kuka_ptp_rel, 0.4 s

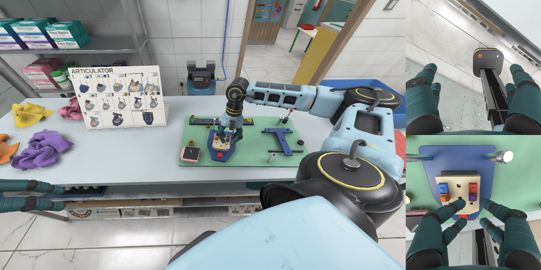R joints 72 83 -81 115 -89 85 -14, 382 -350 90, -9 8 -99, -70 -71 1, 22, tips 18 -20 132, 19 19 131, -19 19 131, -19 -19 131. L joints 125 65 -100 128 -65 98 -27, 350 216 275, 0 0 -100, 0 -100 0, 112, tips 19 66 131, 19 -66 131, -19 -66 131, -19 66 131. Torso joints 737. Base. Head -33 50. Camera 118 -43 574, 54 -35 -76, -55 -84 0

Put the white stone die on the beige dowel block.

R: PTP_REL {A1 4.39, A2 -3.23, A3 4.06, A4 -10.00, A5 8.02, A6 7.29, A7 7.35}
R: GRIP(28.2)
R: SET_thumb({thumb_x 0.0, thumb_y -1.5, thumb_z 0.0})
R: SET_index({index_x 0.0, index_y 1.4, index_z 0.0})
R: SET_middle({middle_x 0.0, middle_y 1.9, middle_z 0.0})
R: SET_ring({ring_x 0.0, ring_y -1.4, ring_z 0.0})
L: PTP_REL {A1 -0.05, A2 -0.09, A3 -0.03, A4 -0.09, A5 -0.04, A6 -0.04, A7 -0.02}
